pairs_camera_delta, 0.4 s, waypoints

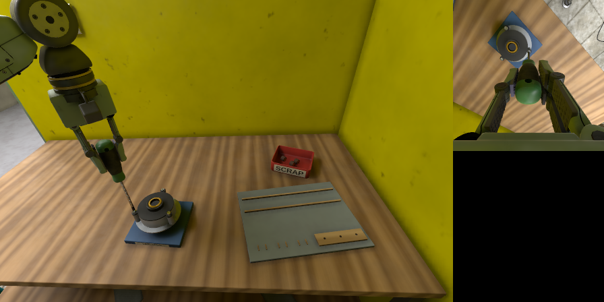R -243 12 451, 6 81 59, -79 40 -47, 31. Base. Camera 511, -6 -81 -58

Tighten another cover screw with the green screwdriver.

position x=-2 y=+1 z=-1 rotation rx=-3.1 ry=-43.0 rz=-31.2 grip=-9 | base forward=+0 left=+0 turn_left=+0.0
